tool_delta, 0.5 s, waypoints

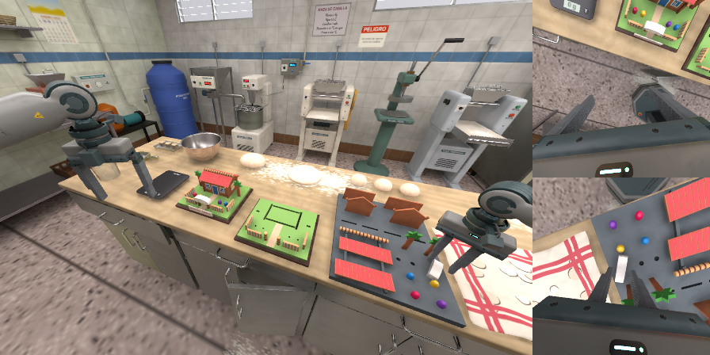R 538 526 294, 0 100 -1, -67 1 74, 40. L -410 340 399, 0 100 0, 100 0 9, 128. Base. Camera 593, 0 58 82, 100 0 0

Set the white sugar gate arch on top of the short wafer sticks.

R500499524499499501500 L500500500500500500500 B500500500
